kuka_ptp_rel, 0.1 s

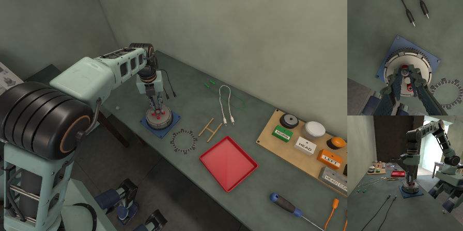R joints 11 37 38 88 -24 64 -15, 553 132 99, -1 0 -100, 72 -69 -1, 17. Torso joints 301. Base. Camera 316 -253 689, 35 41 -84, 66 -75 -9

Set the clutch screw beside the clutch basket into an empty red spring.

GRIP(0.3)
